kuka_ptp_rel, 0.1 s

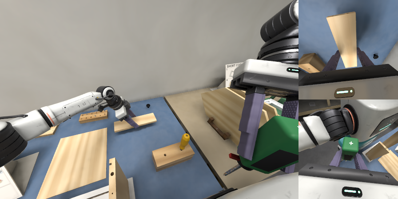R joints 146 83 -117 126 -20 106 101, 159 -240 376, -54 46 -70, 64 77 0, 42. L joints 79 9 -91 61 -81 63 -43, 548 -60 73, -1 -42 -91, 100 -1 -1, 68. Torso joints 387. Base. Camera 152 -26 566, 73 -23 -64, -30 -95 0

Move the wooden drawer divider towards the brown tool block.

R: PTP_REL {A1 -0.02, A2 0.04, A3 -0.02, A4 -0.03, A5 -0.03, A6 0.05, A7 -0.04}
R: GRIP(31.7)
L: PTP_REL {A1 -0.35, A2 -1.41, A3 0.05, A4 -2.09, A5 0.14, A6 0.06, A7 -0.82}
L: GRIP(58.1)
